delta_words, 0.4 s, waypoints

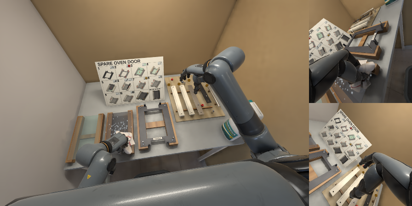R 173 426 410, 0 100 0, -47 0 88, 85, tips 17 -4 123, 28 97 125, 6 97 125, -17 97 121. L -163 650 170, 0 100 1, -53 1 -85, 0, tips 18 -35 125, 24 -52 125, 6 -50 126, -13 -47 121. Base. Camera 675, 0 82 57, 100 0 0

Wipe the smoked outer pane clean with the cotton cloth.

R down 1 away 1 tipaway 0 close 1t500500500i500500500r500500500 L right 4 down 4 away 57 tipnear 1t505459478i498524488m500513492r500499500 B500500500
